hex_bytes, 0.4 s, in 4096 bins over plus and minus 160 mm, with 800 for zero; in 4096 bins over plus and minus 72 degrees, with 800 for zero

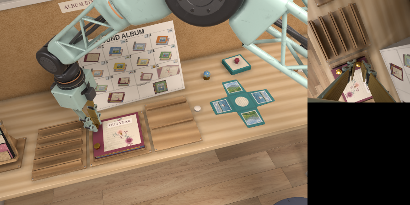R -311 720 528, 0 100 0, 31 0 95, 22. Base. Camera 778, -8 76 65, 99 11 0

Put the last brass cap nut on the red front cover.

7F7807801800802BEAFFA800800800
